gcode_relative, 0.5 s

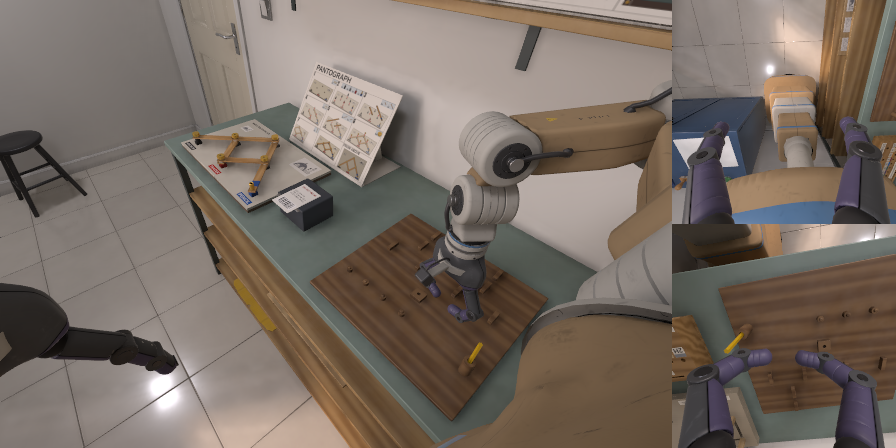R 217 -423 138, 0 0 -100, 98 -19 0, 24, tips 0 -21 130, 0 20 131. L 283 48 350, -1 0 -100, 0 -100 0, 126, tips 0 75 146, 0 -74 147. Base. Head -40 42. Camera 78 -57 642, 57 -48 -67, -64 -77 0

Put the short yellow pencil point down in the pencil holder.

T1 G91 G1 X0.6 Y0.0 Z-0.1 A0.0 B0.0 C0.0 S23.9
T2 G91 G1 X0.4 Y0.0 Z-0.1
M100 (base) -57.2 -0.1 0.0
